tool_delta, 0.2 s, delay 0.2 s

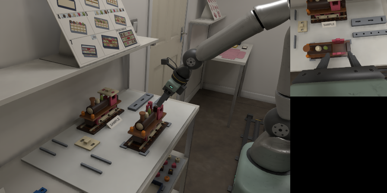R 93 427 875, -42 88 21, 46 0 89, 59. Base. Camera 591, 2 43 90, 100 -4 0

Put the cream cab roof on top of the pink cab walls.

R548445504500492500488
